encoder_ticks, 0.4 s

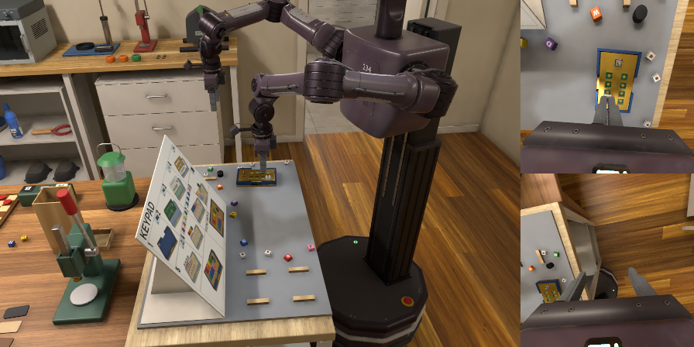R joints 135 60 -135 93 -84 20 -41, 479 -408 188, 0 0 -100, -40 -92 0, 77. L joints 104 -6 -111 87 -68 15 -20, 418 -94 72, 0 0 -100, -40 -92 0, 3. Torso joints 685. Base. Camera 828 955 800, -30 -78 -56, -93 37 -3
3583,2733,508,3107,1091,2277,1581,77,3236,1983,780,3037,1278,2224,1816,3,685,0,0,2048

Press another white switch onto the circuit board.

3583,2733,508,3107,1091,2277,1581,77,3213,1975,762,3022,1294,2207,1810,0,685,0,0,2048
